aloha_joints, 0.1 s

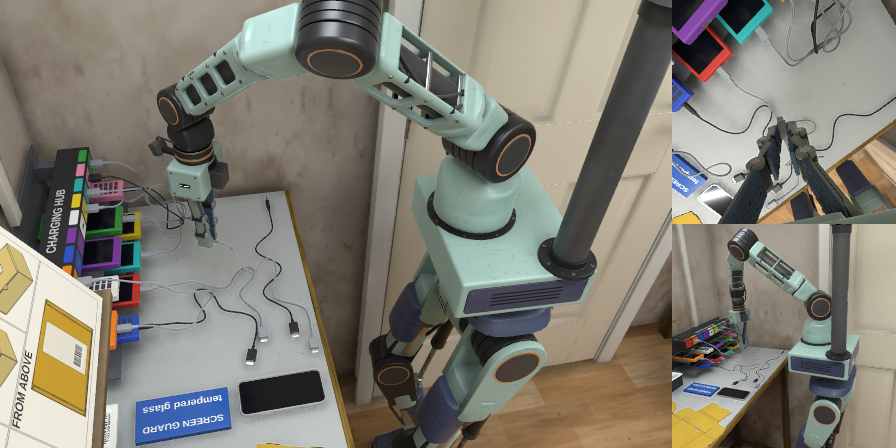R joints -26 46 -52 109 47 50 -27, 481 -117 136, -1 -1 -100, -41 -91 1, 11. Torso joints 434. Base. Camera 416 746 929, -15 -73 -67, -98 17 3
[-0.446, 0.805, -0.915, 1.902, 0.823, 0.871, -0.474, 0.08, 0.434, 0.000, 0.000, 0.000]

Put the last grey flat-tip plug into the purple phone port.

[-0.368, 0.882, -0.845, 1.695, 0.792, 0.942, -0.587, 0.00, 0.435, 0.000, 0.000, 0.000]
